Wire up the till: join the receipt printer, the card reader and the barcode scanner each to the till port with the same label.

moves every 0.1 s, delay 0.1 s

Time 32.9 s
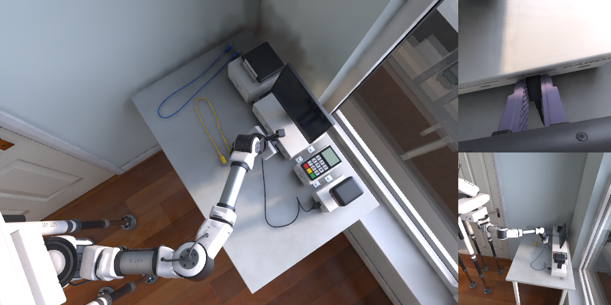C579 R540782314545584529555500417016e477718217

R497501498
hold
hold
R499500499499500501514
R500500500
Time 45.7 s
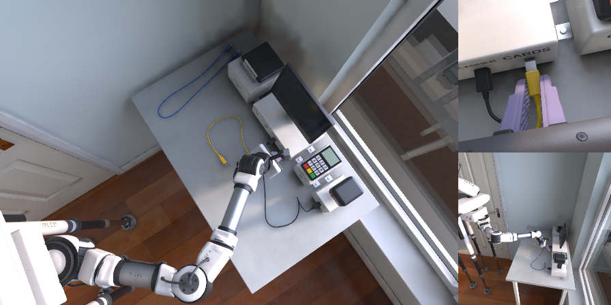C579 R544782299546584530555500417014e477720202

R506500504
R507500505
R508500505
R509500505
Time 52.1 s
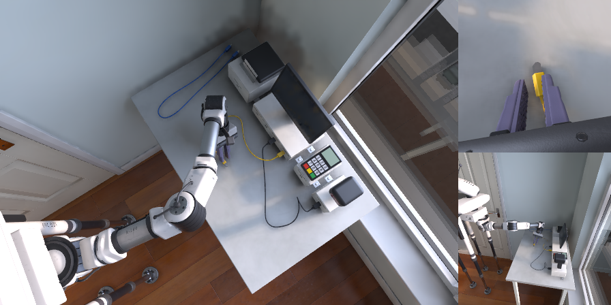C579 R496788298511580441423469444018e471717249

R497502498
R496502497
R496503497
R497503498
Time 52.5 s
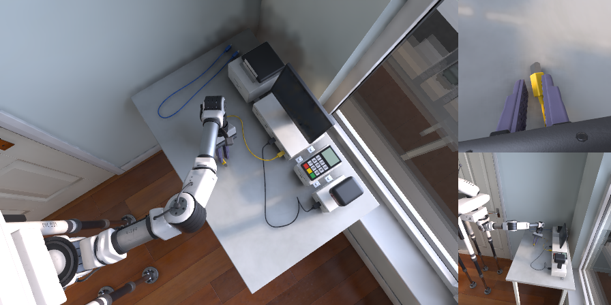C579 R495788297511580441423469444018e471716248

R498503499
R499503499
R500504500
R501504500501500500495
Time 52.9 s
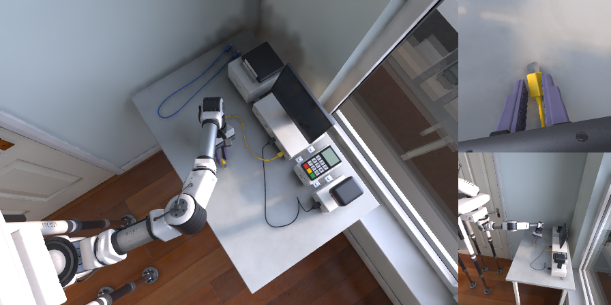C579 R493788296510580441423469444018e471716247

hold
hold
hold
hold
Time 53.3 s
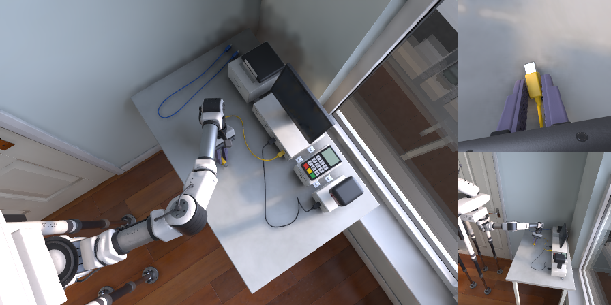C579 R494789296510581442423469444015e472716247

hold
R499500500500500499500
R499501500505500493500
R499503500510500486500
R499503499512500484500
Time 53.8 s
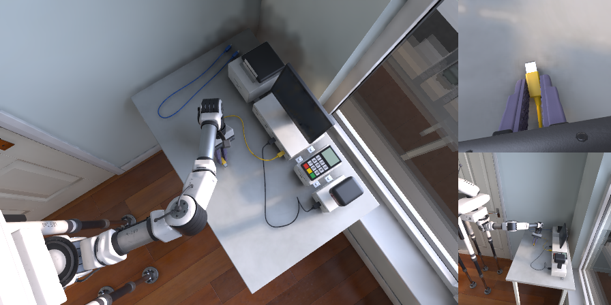C579 R493790296514582444422474443015e472715245

R498504499512500485500
R499505499508500491500
R499505500502500497493
R499504500500500500493
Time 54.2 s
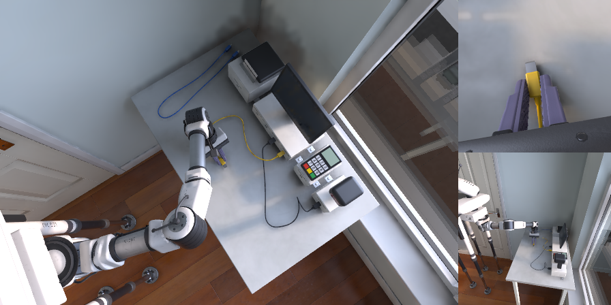C579 R493791296532585457419500441015e472709238

R499502500500500501493
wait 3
R500502500
hold
hold
R505489497500496501500
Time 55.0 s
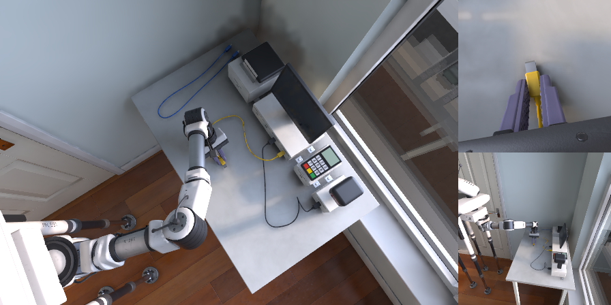C579 R493791296532584457419501441014e472709238

R510477495500491501500
R516469492500487500500e499484478
R520469490499484500500e502492471
R524477489499482500500e504499468
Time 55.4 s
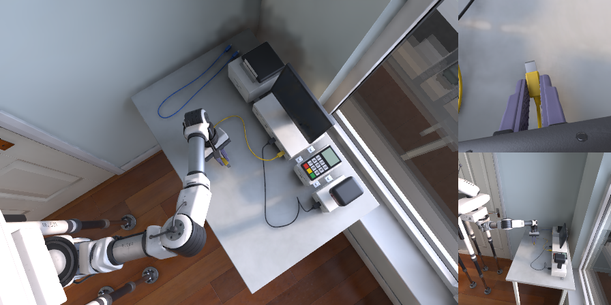C579 R497783294537585461427500432014e472704232

R525487488500481500500e506507467
R525493488500481500500e504506467
R524497488500482500500e502504469
R524499488500481500500e503511468
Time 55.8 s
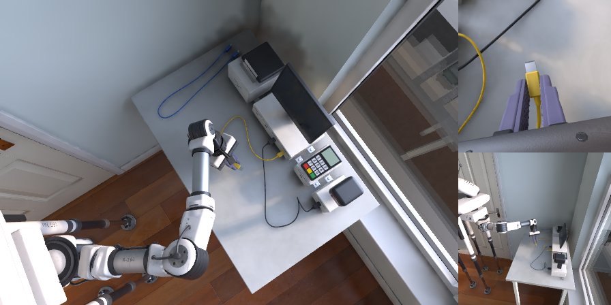C579 R507775289546585473449500414014e474705218

R524500488500481500500e502513466
R524500487500482500500e499508468
R524499488501481499500
R524499488501481500500
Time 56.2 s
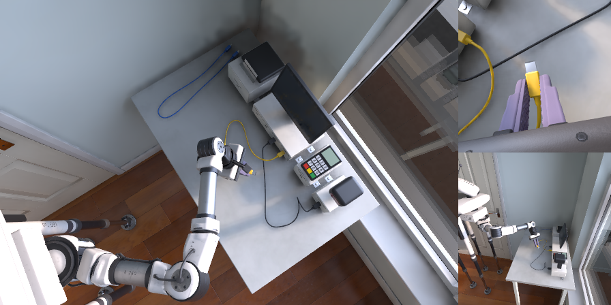C579 R518775283551585487475500403014e475709204

R523500488500482500500
R521500489500483500500
R519500490500484500500
R519499490500485500500
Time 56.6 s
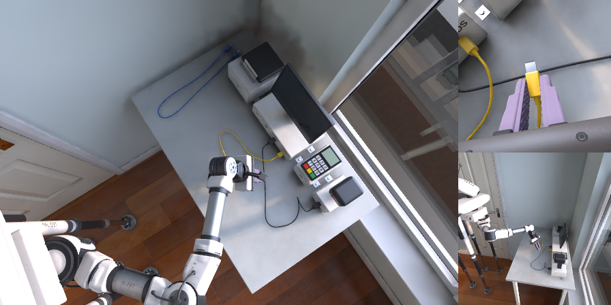C579 R528775278553585502502500400014e473711193

R520500490500484500500
R522503490501483500500
R524505490501482500500
R525509492500481500500
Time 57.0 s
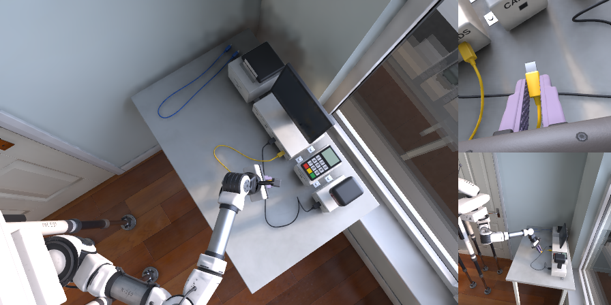C579 R535775275552585513524500403014e471714184

R527513495500481500500
R528515502500485500500
R527514507500490499500
R522508510500495499500
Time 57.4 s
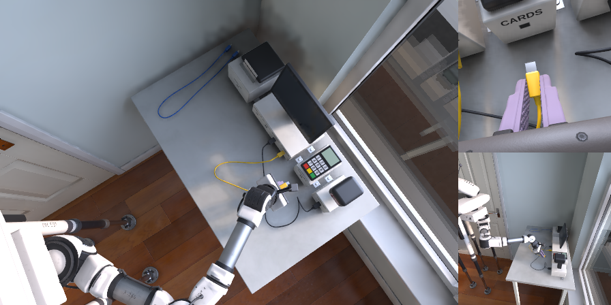C579 R549780272545585528551501414014e472723183

R516502509
R508500505
R502500502500500500500
hold
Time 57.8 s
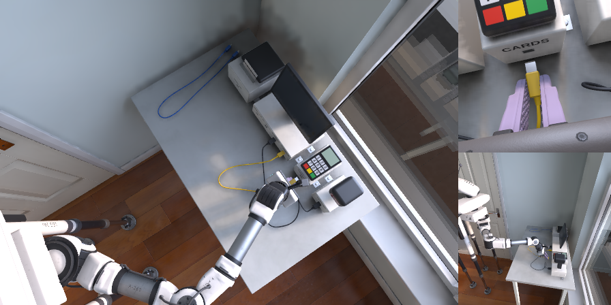C579 R556782276544584530555501416014e474726188

hold
R503500502
R506500503
R506500503
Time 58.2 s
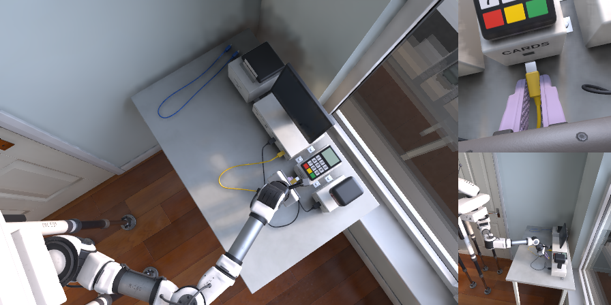C579 R557782276544584530555501416014e475726189

R505499503
R504499503
R505500503
R506500504
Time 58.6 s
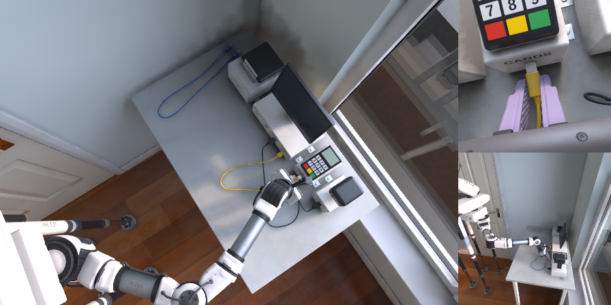C579 R559782278544585530555501416014e475727192

R507500505
R509500506
R509500506
hold
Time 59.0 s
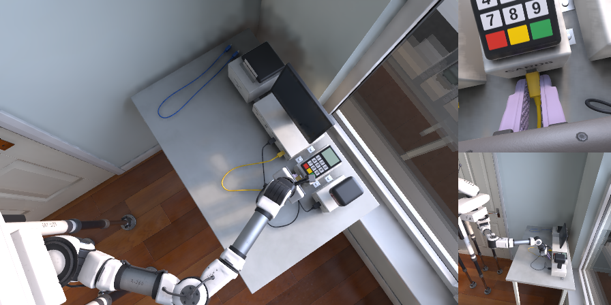C579 R561782279543585530555501416014e476727195

hold
R501500501
R498500499
R498500499
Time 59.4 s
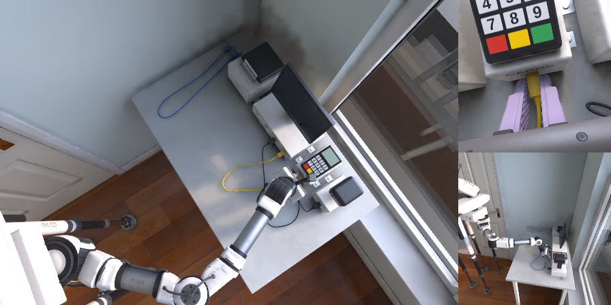C579 R561782279544585530555501416014e476728195

R498500499
hold
hold
R499500500499499501516
R500500500
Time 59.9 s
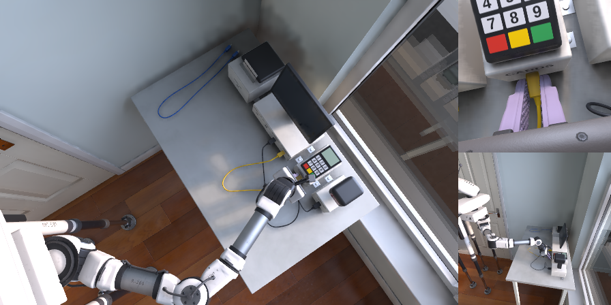C579 R561782279545584530555501416014e476728194

R500500500500500500500
hold
hold
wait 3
R494488496
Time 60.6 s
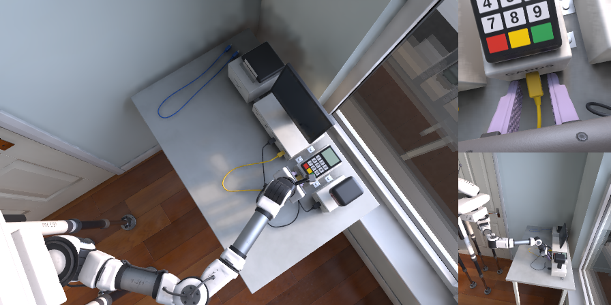C579 R561782279544584530555501417030e476728194

R486477495500499500500
R476473505501498499500
R467479520501497499500
R464488533500497500500
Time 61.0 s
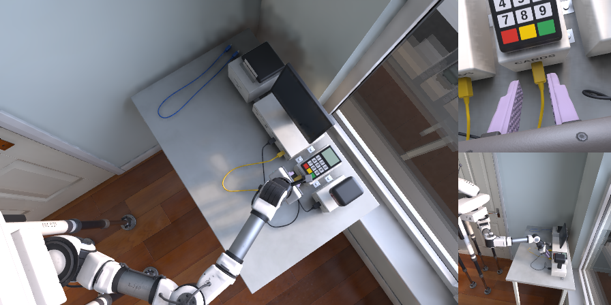C579 R555774279545584531556501417030e475723190

R465495540500497500500
R465499543
R465500543501498499500
R465499543501497499500
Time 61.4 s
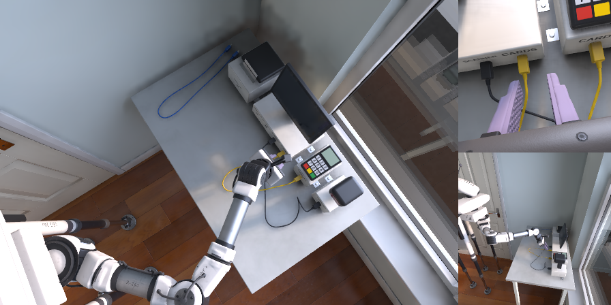C579 R540771295544584533559501419030e475718195

R466499543501497499500
R466500544500497499500
R466500544500497500500
R467501544501497500500
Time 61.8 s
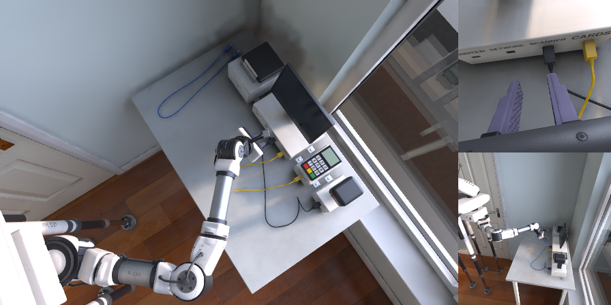C579 R525771314544583536563500422030e477716207

R469501544501497499500
R470502545501497499500
R470503547501497499500
R471504547500497499500
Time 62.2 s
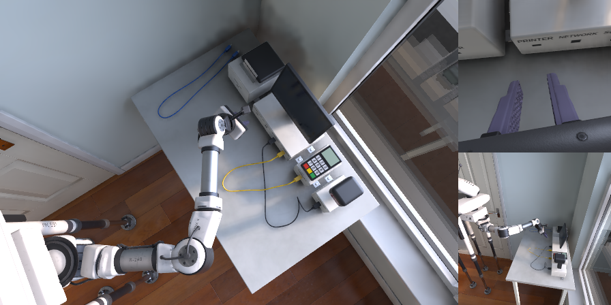C579 R511771333543582538566501425030e477716222

R472504547500497499500
R473505547501497499500
R473505548501497499500
R475506547501497499500
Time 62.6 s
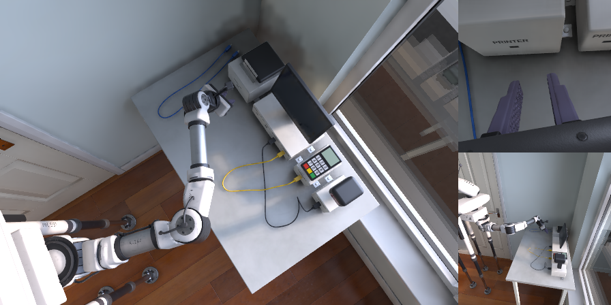C579 R499773354542581541569500428030e474718241

R476509545501497499500
R481514540501497499500
R487516535501497499500
R492515526
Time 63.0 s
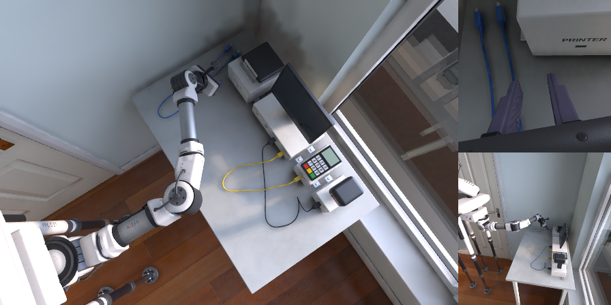C579 R488777374541580543572500431030e467723260

R495512518501499499500
R498506509
hold
hold
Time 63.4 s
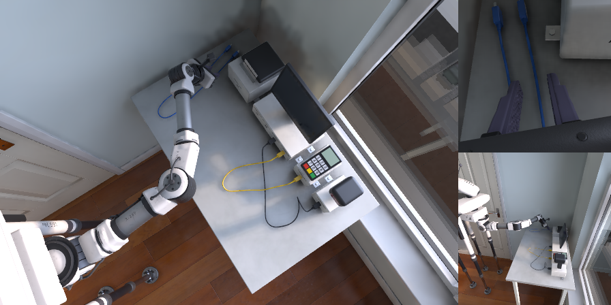C579 R486782382541580545574500432030e463727267

hold
hold
R503509504500500500486
R505517507
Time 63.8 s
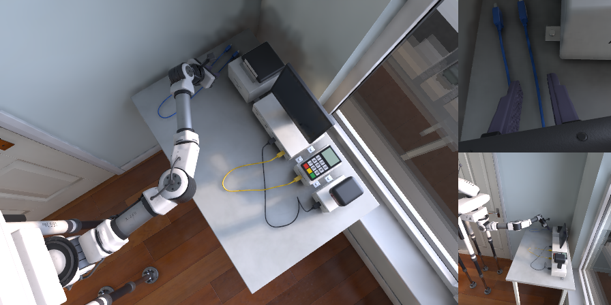C579 R486782383541579545574500432030e463727267

R503519505
R502516502
R501510500
R500506500
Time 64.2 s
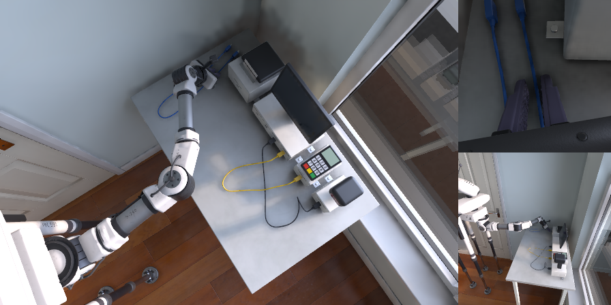C579 R488790384541579545573500432016e462732270

hold
hold
R499502500500500500484
hold
hold
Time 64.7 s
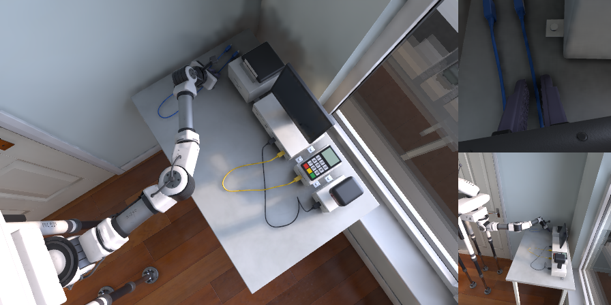C579 R488790384541579545573500432016e462732269

hold
R501502499499500500500
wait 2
R496497493
R490493486499499500500e508487486
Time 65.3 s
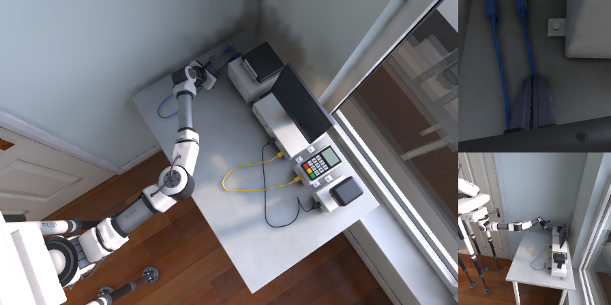C579 R487790385541579545574500432001e462732270

R483492480500496500500
R479496475500494500500
R480500472500493501500
R482500471500492501500
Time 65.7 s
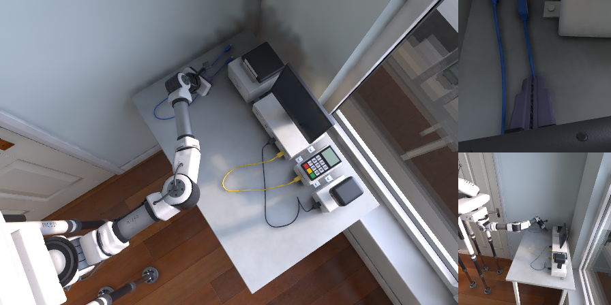C579 R481788376539579547577500436001e467727261

R485501469500491501500
R487501468500490500500
R490502468499489500500
R491502469499489501500
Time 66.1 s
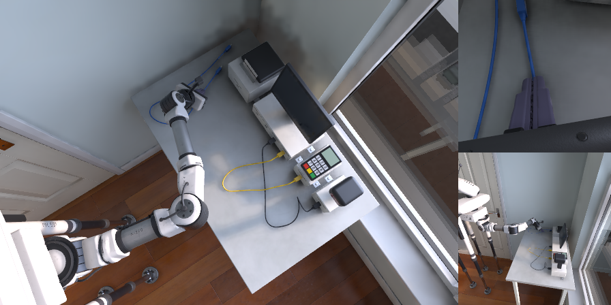C579 R474789363533579552585500447000e473725247

R493502474500491501500
R495501481500493500516
R497501490
hold
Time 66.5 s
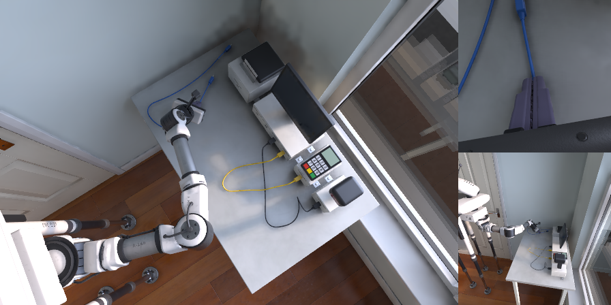C579 R471789351525579555591500459000e477724234

hold
hold
hold
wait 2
R502490504500500500513
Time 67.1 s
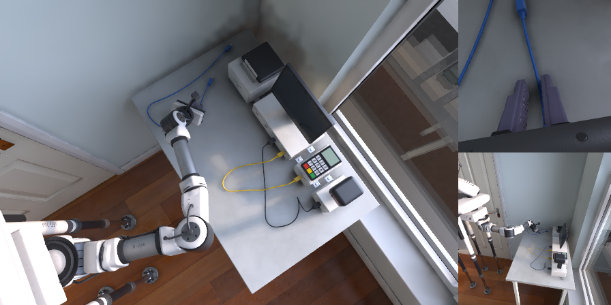C579 R470790351525580555591500460016e477724234

R505481510500500500526
R508478519
R510481528500501500531
R511488535
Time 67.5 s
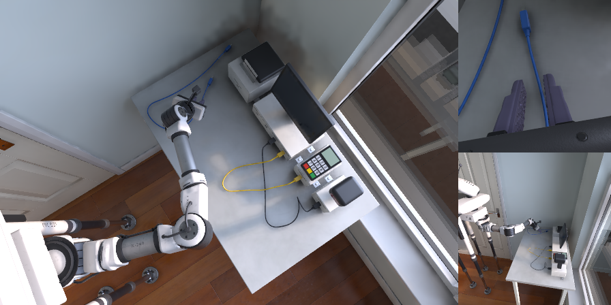C579 R472783355525580555591500460029e476721237

R511495539499502500508
R511498538
R510499534500501500500
R508499527500501500500
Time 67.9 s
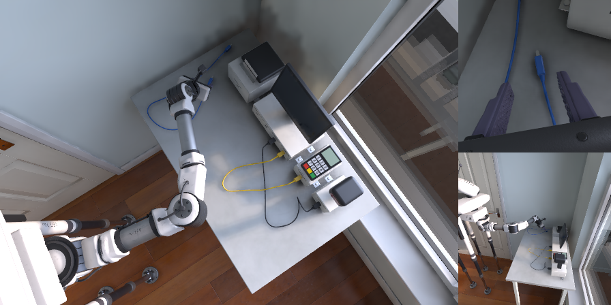C579 R477780371525580554591500458051e471723251

R506499520500501500500
R503499511
hold
hold
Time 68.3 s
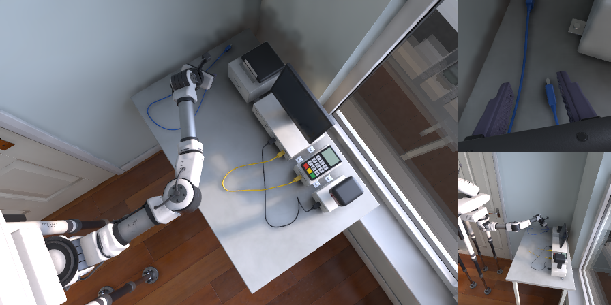C579 R480779380525581553590500457051e467725260

hold
R500503498498500496468
R500506496496500492500
R499508496495500490500
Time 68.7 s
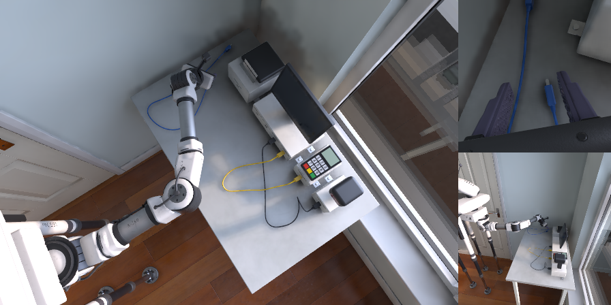C579 R480780380527580553590498457051e467724260

R499508496495500490500
R499508496495500490500
R499508496496500490500
R499507496496500491500e494493507
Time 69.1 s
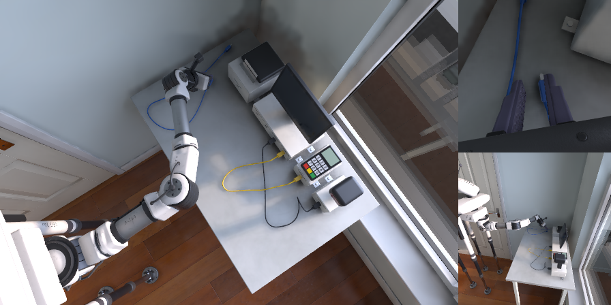C579 R479783378539579547589481458019e465722263

R499507496496500492500
R499506498
R500505500
R501505500
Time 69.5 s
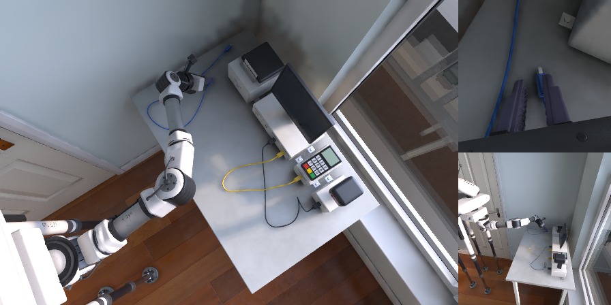C579 R479786377548577543586470459019e463720266

R500505500
hold
hold
R501502499
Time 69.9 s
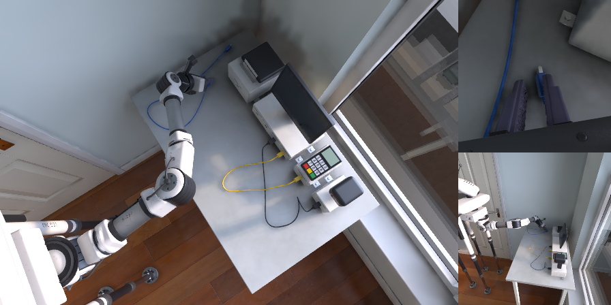C579 R479787377548576543586469459020e463721266

R503502498
R504502498
R505502497499500500500
R505503497
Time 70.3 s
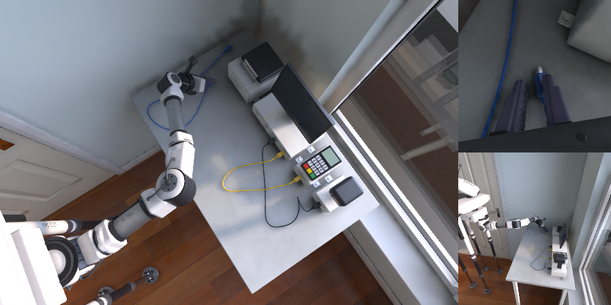C579 R480787376548576543586469459019e463721265

R504503498
R502503499
R501504500
R500504500
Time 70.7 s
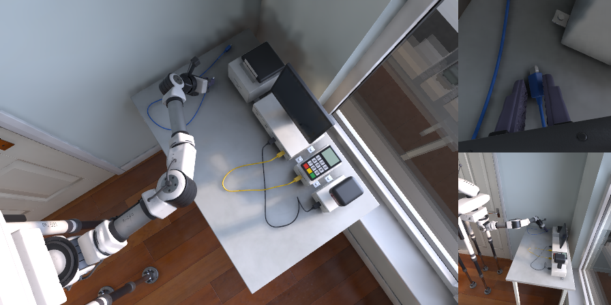C579 R482788375548576543586469459020e464721264

R499504500500500501496
R500501500
hold
hold
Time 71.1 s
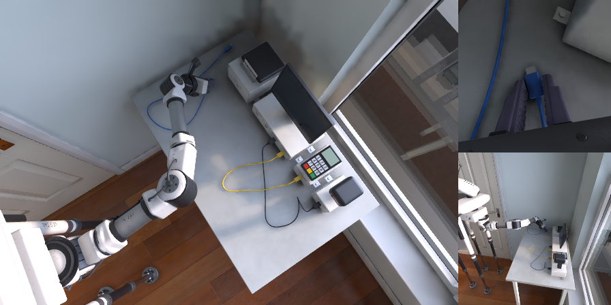C579 R482789375548577543586469459019e464722264

R500501500501500501500
R501502500504500507500
R501503499507500515500
R502505498508500519500
